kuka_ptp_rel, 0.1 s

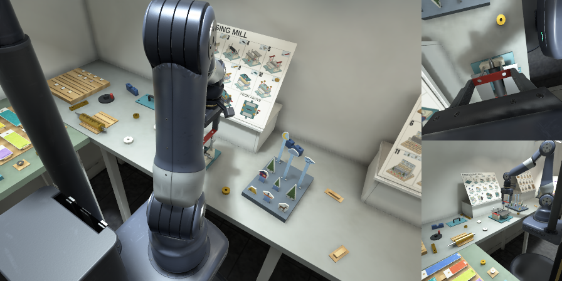R joints -21 14 106 0 59 111, 374 122 139, 1 0 -100, -100 -1 -1, 83. Torso joints 454. Base. Camera -195 -220 702, 65 37 -66, 54 -84 5

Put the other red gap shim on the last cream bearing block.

PTP_REL {A1 0.04, A2 0.62, A3 0.02, A4 0.13, A5 -0.29, A6 -0.11}
GRIP(73.3)
